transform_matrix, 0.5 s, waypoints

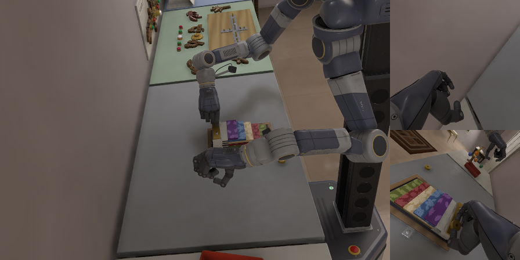R 440 4 61, 0 0 -100, -5 100 0, 11, tips 17 28 106, 17 65 107, 6 43 72, -10 40 63, -21 39 57. L 468 438 192, 53 10 -84, -82 29 -49, 18, tips 17 -24 107, 17 -70 108, 6 -44 74, -10 -40 66, -21 -39 60. Base. Camera 390 1211 944, 9 -80 -60, -99 -1 -14
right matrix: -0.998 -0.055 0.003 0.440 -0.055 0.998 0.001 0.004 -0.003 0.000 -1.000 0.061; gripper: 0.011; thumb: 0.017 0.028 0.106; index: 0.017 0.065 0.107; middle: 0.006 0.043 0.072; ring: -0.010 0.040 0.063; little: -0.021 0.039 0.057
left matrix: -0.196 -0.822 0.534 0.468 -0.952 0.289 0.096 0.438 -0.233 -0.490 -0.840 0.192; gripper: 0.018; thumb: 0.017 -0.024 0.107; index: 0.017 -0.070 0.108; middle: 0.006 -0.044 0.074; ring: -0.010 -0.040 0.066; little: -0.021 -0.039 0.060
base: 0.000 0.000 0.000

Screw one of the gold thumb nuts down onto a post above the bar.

right matrix: -0.653 0.757 -0.001 0.440 0.757 0.653 -0.002 0.003 -0.001 -0.002 -1.000 0.061; gripper: 0.000; thumb: 0.018 0.035 0.104; index: 0.018 0.057 0.105; middle: 0.006 0.043 0.067; ring: -0.010 0.040 0.059; little: -0.021 0.039 0.053
left matrix: -0.196 -0.822 0.535 0.468 -0.952 0.289 0.096 0.437 -0.234 -0.490 -0.840 0.192; index: 0.017 -0.069 0.107; little: -0.021 -0.039 0.059
